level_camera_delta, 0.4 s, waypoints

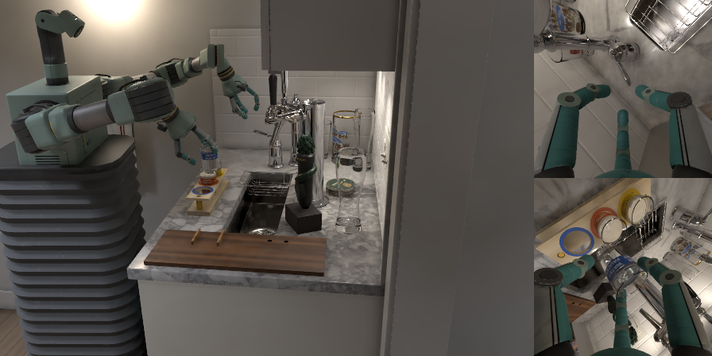R -202 490 1492, 55 78 29, 70 -62 34, 67, tips 0 -53 146, 32 14 153, -33 15 153. L -79 463 1848, 44 88 16, -43 37 -83, 42, tips 0 29 147, 25 -15 146, -25 -15 147. Base. Camera 678, -1 37 93, 100 2 0

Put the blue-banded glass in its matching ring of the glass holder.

R473529469499504501485t500499500i487498497m514498498 L500500500500500500501t500500500i501499500m500500500 B500500500
